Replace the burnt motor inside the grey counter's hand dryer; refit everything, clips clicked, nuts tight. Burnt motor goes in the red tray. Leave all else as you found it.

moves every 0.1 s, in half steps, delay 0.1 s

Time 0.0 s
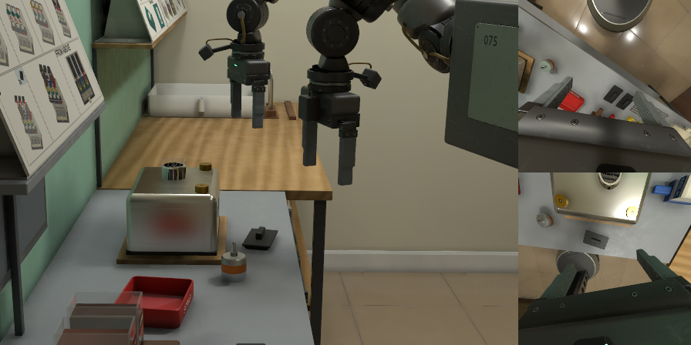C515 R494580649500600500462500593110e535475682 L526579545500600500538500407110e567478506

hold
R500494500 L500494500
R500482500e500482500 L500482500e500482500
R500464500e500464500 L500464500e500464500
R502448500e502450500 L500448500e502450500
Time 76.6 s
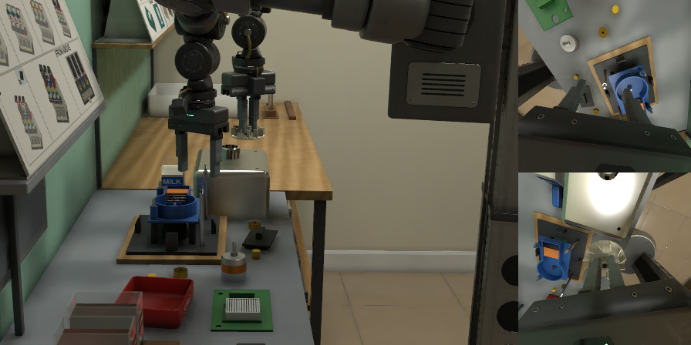C515 R494590673500600500585500552014e509493725 L469599622501600500411501545066e473505569

L457540597500444500500e515546596
L459550591500448500503
L466550579500458502500
L472546565500470502500
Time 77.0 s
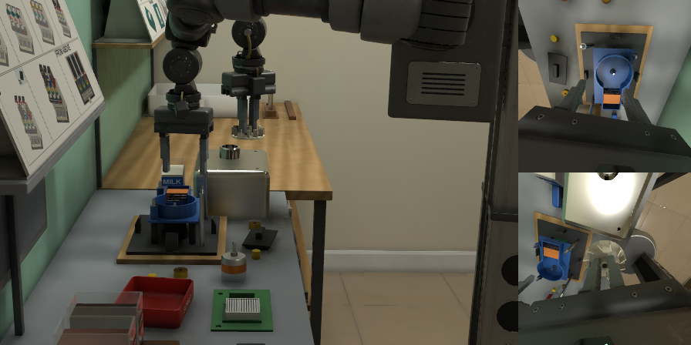C515 R494590673500600500585500552014e509493725 L461606640501600499400501509066e477515589

L481532543502482502500
L489518522
L494508506
L498502500500500502500
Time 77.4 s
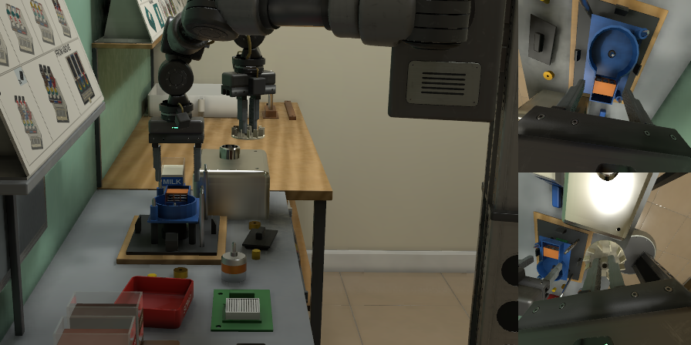C515 R494590673500600500585500552014e509493725 L458612648501600500400501498069e480519597

hold
hold
hold
L500518500
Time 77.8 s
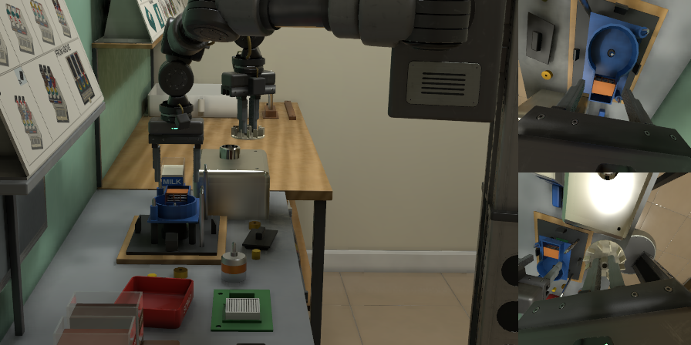C515 R494590673500600500585500552014e509493725 L458612648500600500400500498069e480519597

L500536498
L500548498
L498544500
L500534500
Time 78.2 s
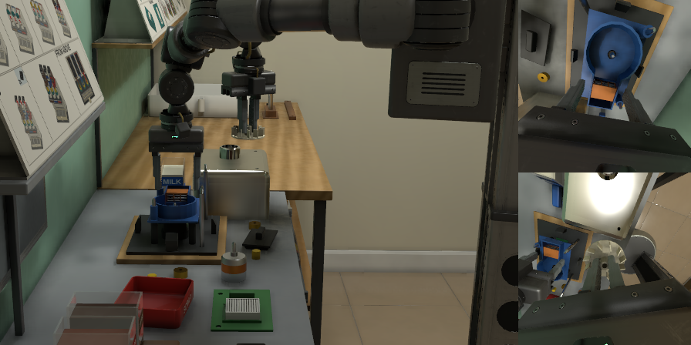C515 R494590673500600500585500552014e509493725 L457619648500600500400500498069e482525598

L502522500
L502510500
hold
hold
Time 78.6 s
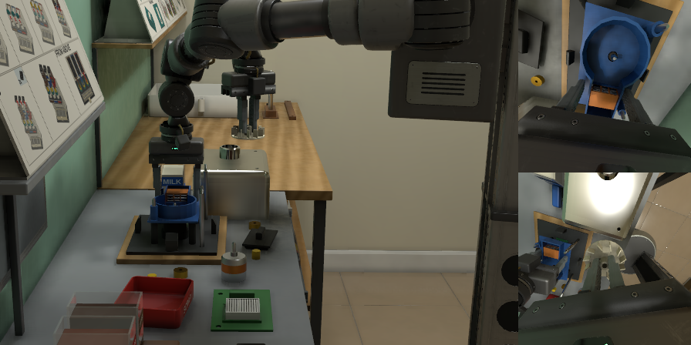C515 R494590673500600500585500552014e509493725 L458623648500600500400500498069e482527599

L500500500500500500473
hold
hold
hold
hold
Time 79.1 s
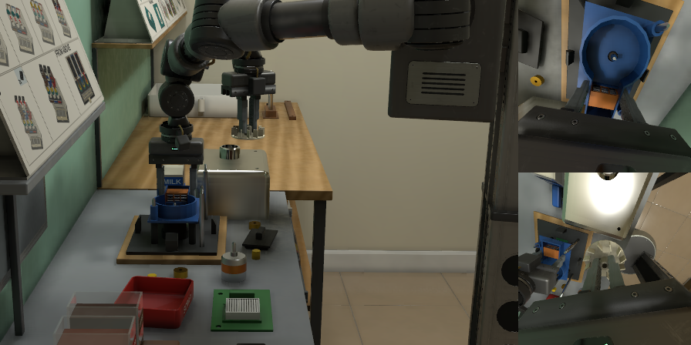C515 R494590673500600500585500552014e509493725 L458623648500600500400500498052e482527599

hold
L500498500
L500486500
L500470500
L500442500
L502416500
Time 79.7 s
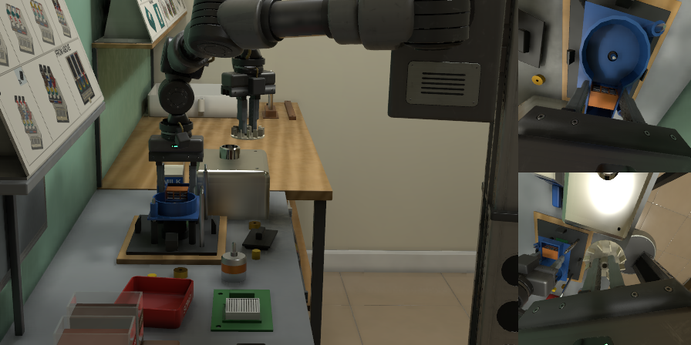C515 R494590673500600500585500552014e509493725 L457619648500600500400500498052e481524597

L500392498e490420484
L498388494
L489412474500504498500
L477448449500506498500e485446454
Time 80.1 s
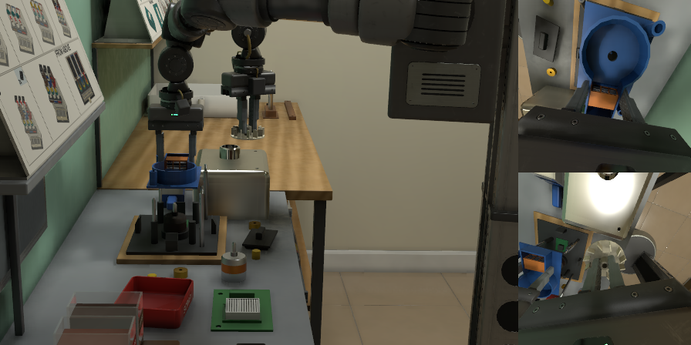C515 R494590673500600500585500552014e509493725 L457600648500600500400500498052e479509593

L464490419500508500500e478468435
L455516401500508500500e474488421
L451528391500510500500
L449530388500512500500
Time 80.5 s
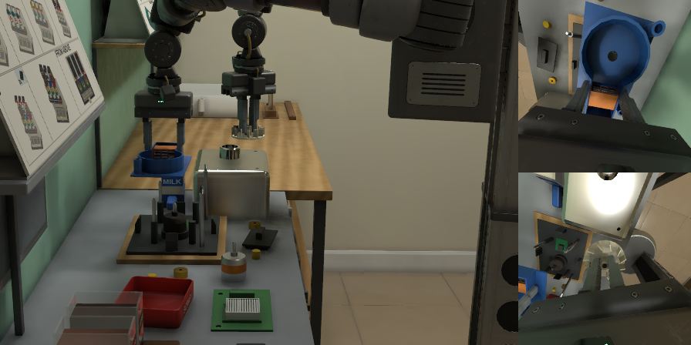C515 R494590673500600500585500552014e509493725 L450598632500600500400500503052e474506579

L451532391498512500500
L455540397500512500500
L457550403500512500500
L457560405500512500500
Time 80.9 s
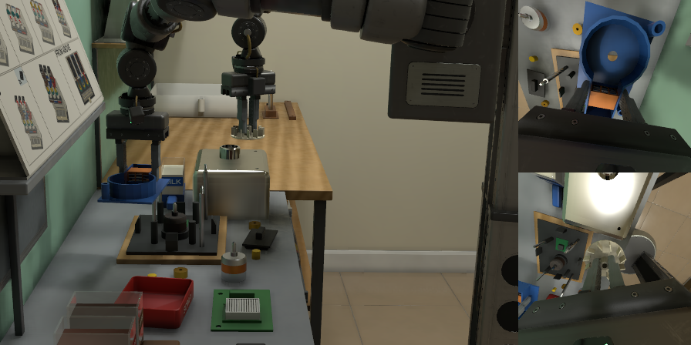C515 R494590673500600500585500552014e509493725 L440605612500600500401500512052e471510564

L459570411498510500500
L462580415500510500500
L466588425500510502500
L470592433500510502500
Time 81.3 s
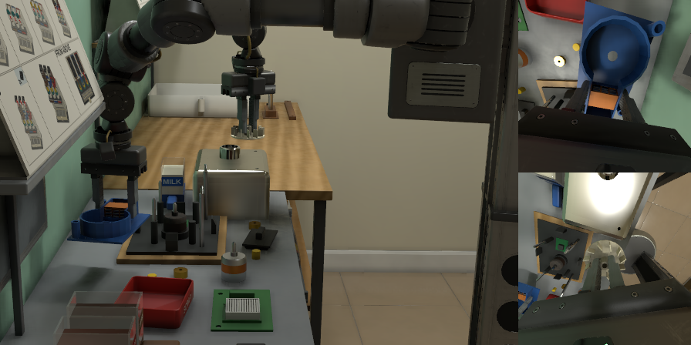C515 R494590673500600500585500552014e509493725 L432620595501600500402501519052e471520557

L479588453e506576496
L489578472500504500500e508574506
L494558490
L498536498
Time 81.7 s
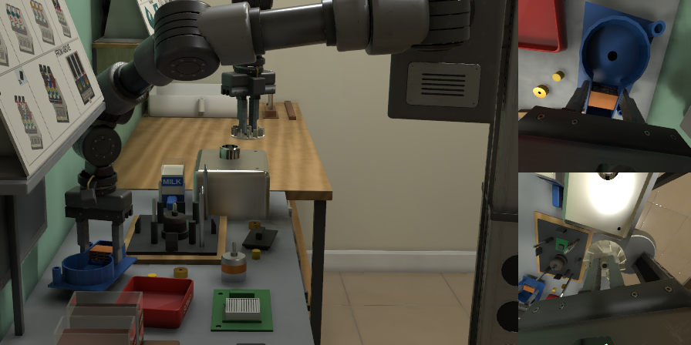C515 R494590673500600500585500552014e509493725 L429636586501600500403501524052e472534557

L500516502
hold
hold
hold
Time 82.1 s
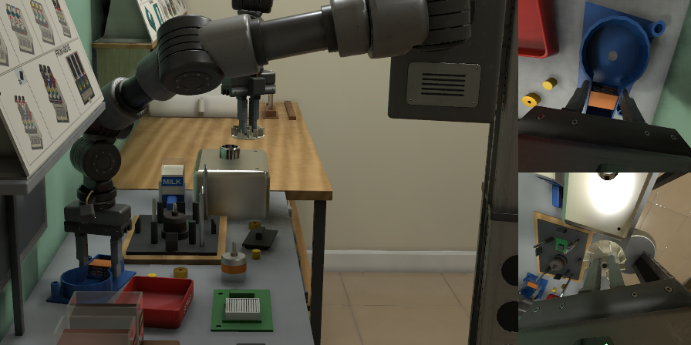C515 R494590673500600500585500552014e509493725 L428639586500600500403500524052e472536558

L502500500500500500516
hold
hold
L500500500
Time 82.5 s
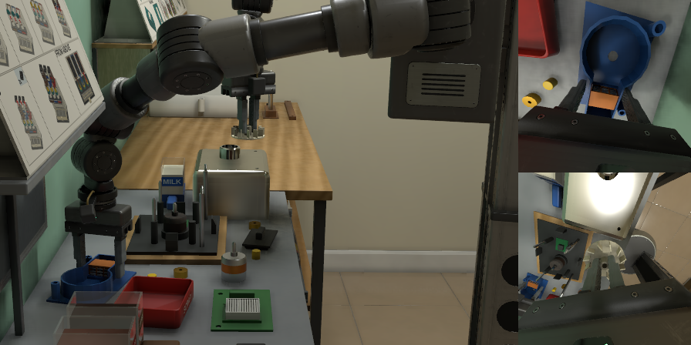C515 R494590673500600500585500552014e509493725 L428639586500600500403500524068e472535558

L500498500
L500478500
L502452502500502500500
L508422514500514500500
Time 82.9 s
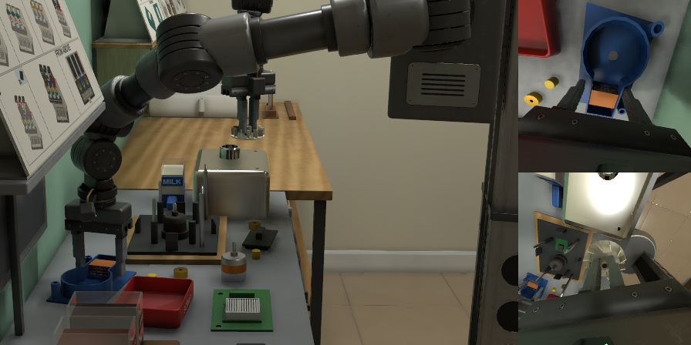C515 R494590673500600500585500552014e509493725 L428636586500600500403500524068e472532557

L519406531500528500497
L532408555500548500500
L546422575500562498500
L553438590500572498500
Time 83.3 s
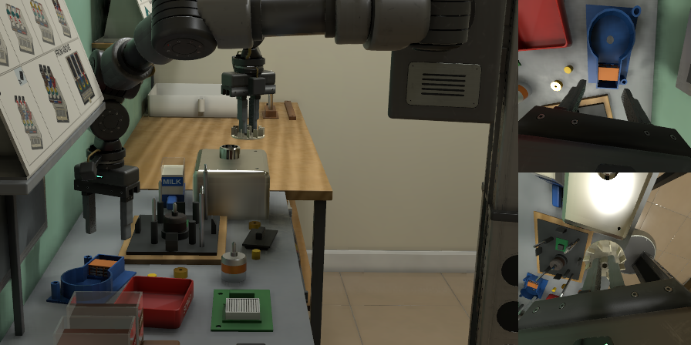C515 R494590673500600500585500552014e509493725 L434619595500600500413500550065e471519556

L555444596500578500497
L557450596500580500500e508444564
L557458596500582500500
L559488594500578498500
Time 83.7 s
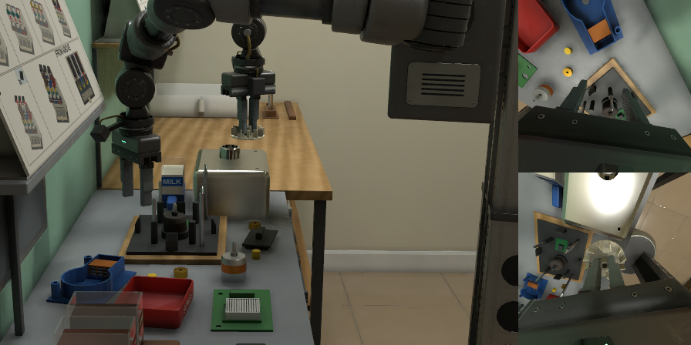C515 R494590673500600500585500552014e509493725 L445609614500600500452500587062e472508568

L557520594500572498500
L554540588500560498500
L544542575500546500500
L531530551500528500500
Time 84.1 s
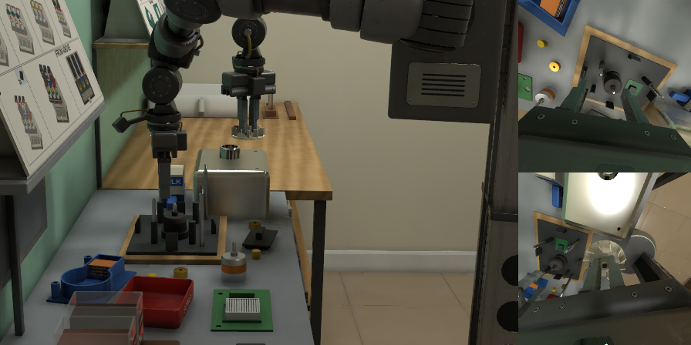C515 R494590673500600500585500552014e509493725 L455614631500600499492501600062e475510583

L517518529502514500500
L506506510
hold
hold
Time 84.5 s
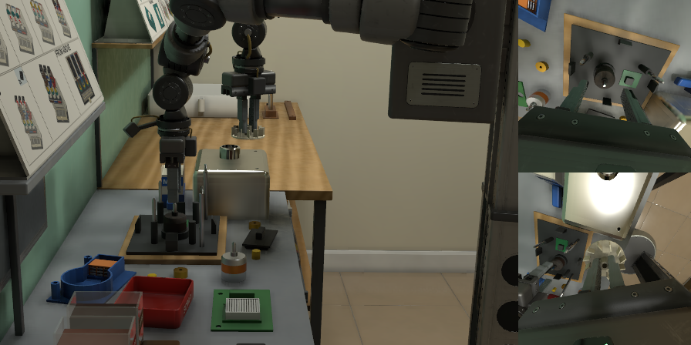C515 R494590673500600500585500552014e509493725 L458617634500600500498500600062e476512586

hold
hold
L500520500
L500542498
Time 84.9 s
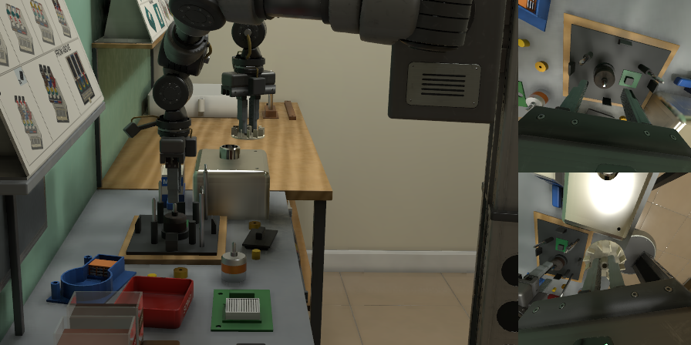C515 R494590673500600500585500552014e509493725 L458618635500600500498500600062e476513586

L502556498e500552504
L500554500e502556500
L502544500e502548500
L500528500
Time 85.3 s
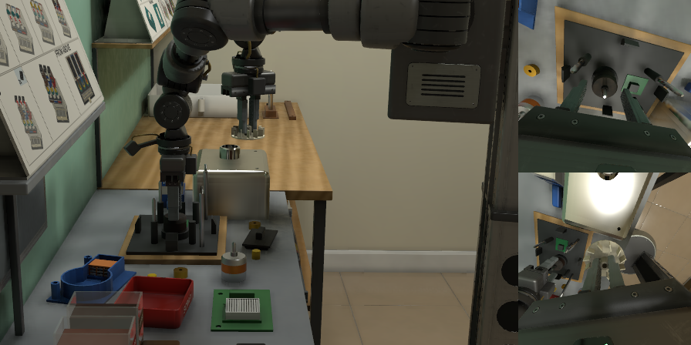C515 R494590673500600500585500552014e509493725 L458628634501600500498500600062e476523587

L500514500
hold
hold
L500498500500500500474
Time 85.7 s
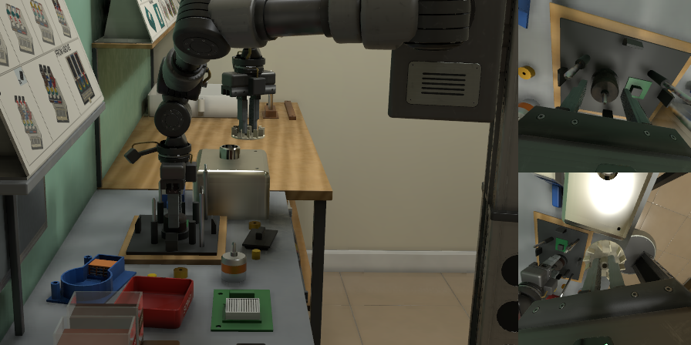C515 R494590673500600500585500552014e509493725 L458630634500600500498500600062e477525587

hold
hold
hold
L500498500
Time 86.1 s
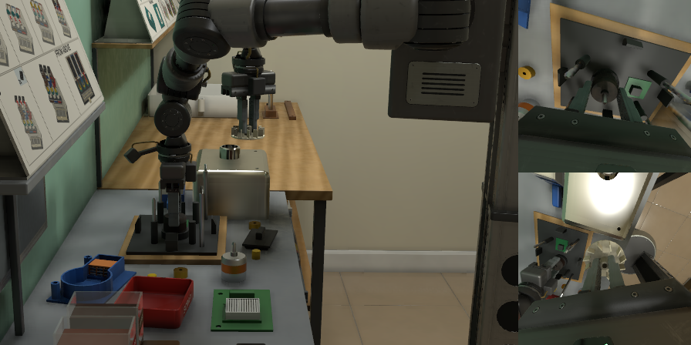C515 R494590673500600500585500552014e509493725 L458630634500600500498500600046e477525587

L500488500
L500472500
L500440498
L502414494500502500500
L501392482
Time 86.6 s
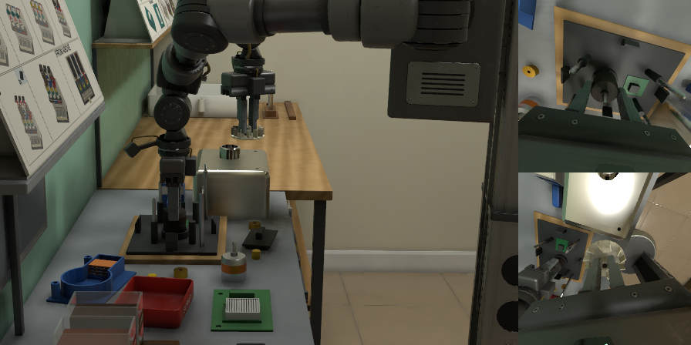C515 R494590673500600500585500552014e509493725 L458623634500600500498500600046e475518585

L501388466500504500500
L500402440
L500424418500504500500
L501466396500504498500e491460404
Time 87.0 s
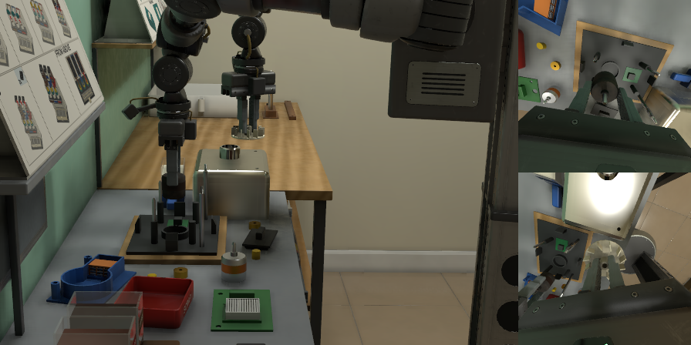C515 R494590673500600499585500552014e509493725 L458603626500600500500500600046e473503572

L501502384498506498500
L502530378498506498500
L499536380500506500500
L501536382500506500500
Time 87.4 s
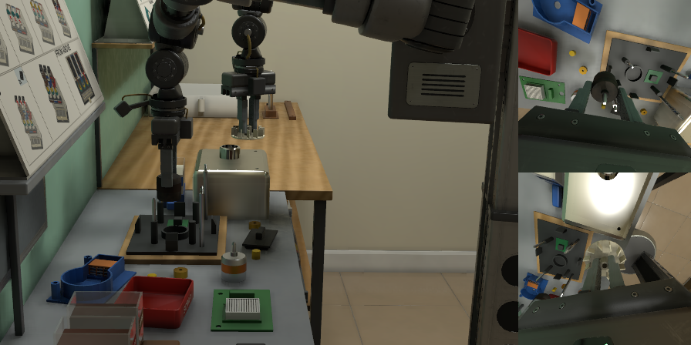C515 R494590673500600500585500552014e509493725 L458604604500600500504500600046e472502552

L501536384500506500500e507516406
L503536384500506500500e513524398
L503536384e519534395
L501538382500504500500e525538395
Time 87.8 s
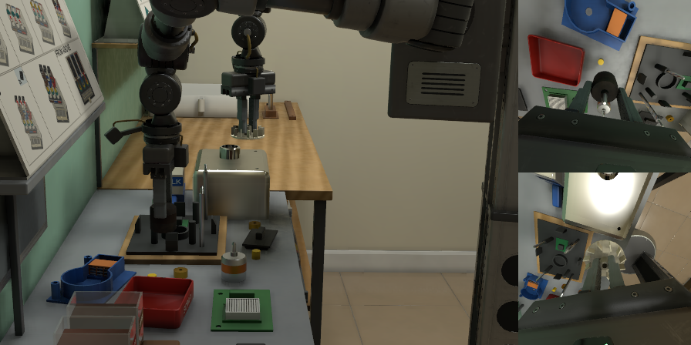C515 R494590673500600500585500552014e509493725 L458611582500600500508500600046e474507532

L499536384500504500500e531542397
L501532396500504500500e533540411
L503526412e534542421
L502516440e526528445
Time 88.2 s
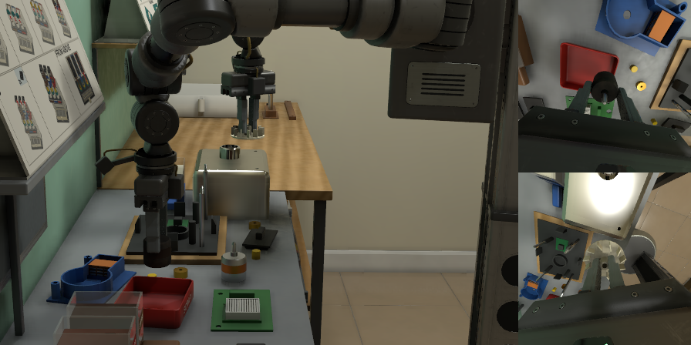C515 R494590672500600500585500552014e509493725 L457619560500600500510500599046e480515513

L501508466
hold
L500500498
hold
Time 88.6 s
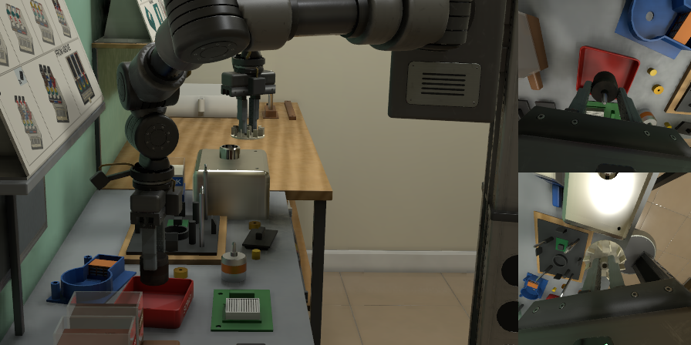C515 R494590673500600500585500552014e509493725 L457621554500600500511500599046e482517509

hold
hold
L500518500
L500538502
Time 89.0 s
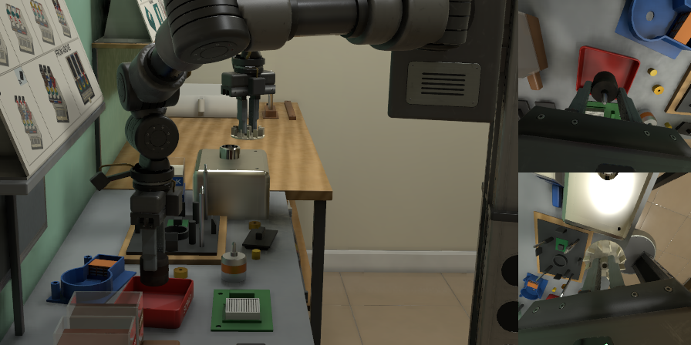C515 R494590673500600500585500552014e509493725 L457621554500600500510500599046e482518509

L502554500
L502552500500502500500
L502542498
L500526500
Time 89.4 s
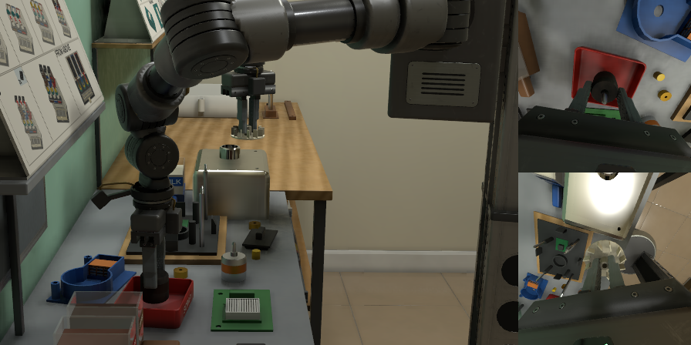C515 R494590673500600500585500552014e509493725 L457631554501600500511500599046e481525512

L500512502
hold
hold
hold
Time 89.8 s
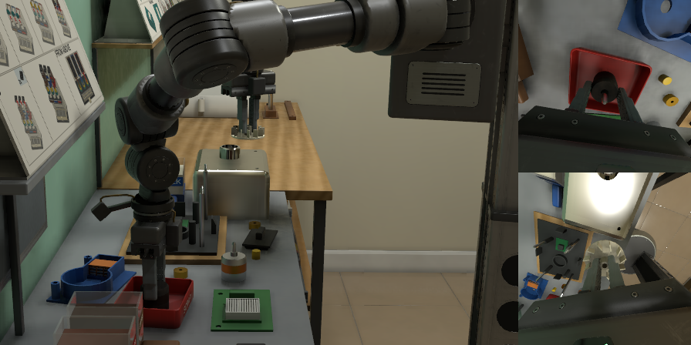C515 R494590673500600500585500552014e509493725 L457634554500600500511500599046e481526512

L502500500500500500516
hold
hold
L500500500
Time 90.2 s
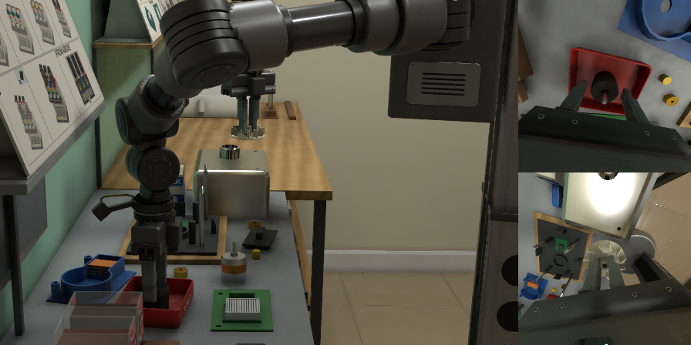C515 R494590673500600500585500552014e509493725 L458634554500600500511500599062e481526512

L500496500
L500476500
L502450502
L510420512
L521408527e500438494
